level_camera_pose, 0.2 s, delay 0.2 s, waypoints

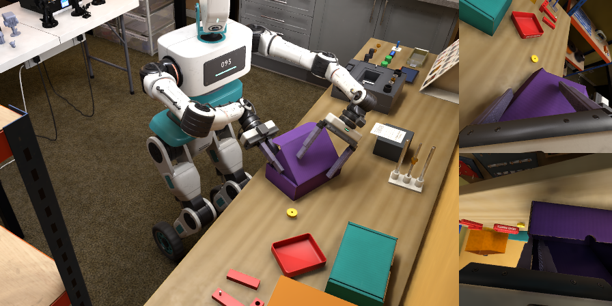R 203 982 1084, 55 40 -73, 81 -3 59, 15. L 308 962 1080, -55 75 -37, -82 -57 5, 124. Base. Camera 1064, 2 65 76, 100 -2 0
R551746521555540427581497559015 L577741520445575463418443505124 B500500500

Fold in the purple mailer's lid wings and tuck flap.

R551747521555542428581497559015 L576741520448576462416446507124
